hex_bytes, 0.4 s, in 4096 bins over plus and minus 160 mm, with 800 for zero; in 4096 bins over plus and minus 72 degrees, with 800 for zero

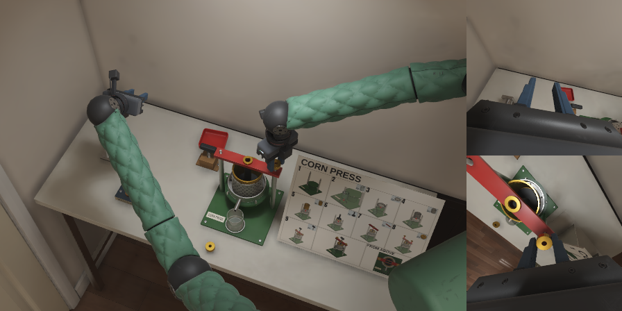R 112 1404 951, 0 100 -1, 79 0 62, 29. L -296 1346 1161, 29 57 77, 94 -1 -35, 34. Base. Camera 2482, -1 82 57, 100 1 0

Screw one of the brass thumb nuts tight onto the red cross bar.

80A7FA818800800800DAB8007FF803800800800B01800800800
